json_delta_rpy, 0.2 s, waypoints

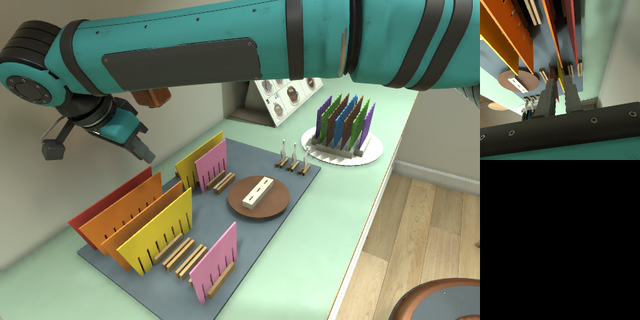R 847 58 164, -11 -44 -89, 97 -24 0, 14. Camera 502 420 462, 31 -76 -57, -94 -34 -5

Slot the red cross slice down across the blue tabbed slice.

{"arm": {"position": {"x": 42.0, "y": 40.6, "z": -14.1}, "rotation": {"roll": -3.1, "pitch": 0.6, "yaw": 0.0}}}
